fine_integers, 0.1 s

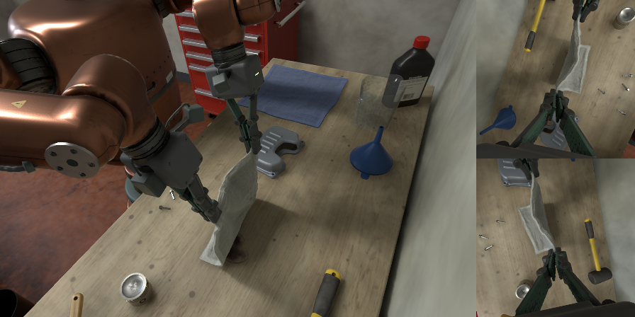R 566 -321 1107, 25 14 -96, 97 -2 25, 2. L 567 -133 1105, 25 -17 -95, -97 -2 -25, 2. Camera 777 -535 1533, -37 59 -72, 89 44 -10
56588,-32120,110663,21470,21418,4218,241,56657,-13343,110544,-21538,21520,-4642,232

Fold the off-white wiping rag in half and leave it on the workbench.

60422,-32203,107218,21403,21378,4297,0,60429,-13235,107205,-21497,21514,-4733,0
